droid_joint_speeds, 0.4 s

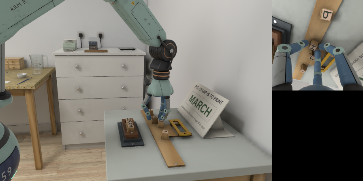R joints -32 40 87 -7 45 29, 459 297 33, 0 0 -100, 99 13 0, 23, tips 0 -35 147, 10 6 147, -10 6 146. Torso joints 239. Base. Camera 428 -441 351, -7 96 -28, 100 8 2

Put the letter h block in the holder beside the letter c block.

[0.00, 0.00, 0.00, 0.00, 0.00, 0.00, 0.91, 0.000, 0.015, 0.000, -0.011, -0.006, 0.000, 0.008, -0.004, 0.000, 0.000, 0.000, 0.000, 0.000]
